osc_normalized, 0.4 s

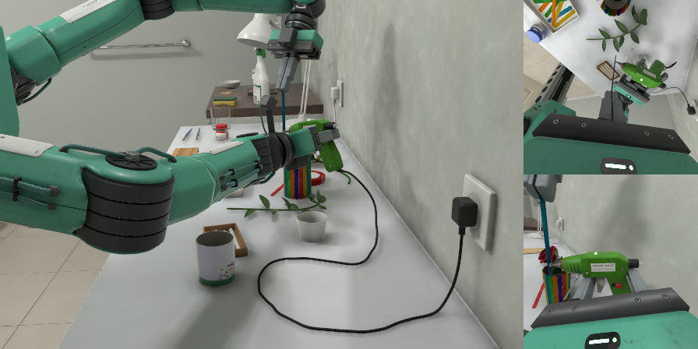R 734 241 182, 68 73 -3, 69 -63 37, 55. L 657 303 284, -30 -45 -84, 84 -55 -1, 1. Base. Camera 636 -801 438, -3 95 -30, 100 2 -4

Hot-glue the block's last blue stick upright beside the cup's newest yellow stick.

[0.000, 0.000, 0.000, 0.000, 0.000, 0.000, 0.00, -0.001, 0.007, -0.145, 0.000, 0.000, 0.000, 0.99, 0.000, 0.000, 0.000]
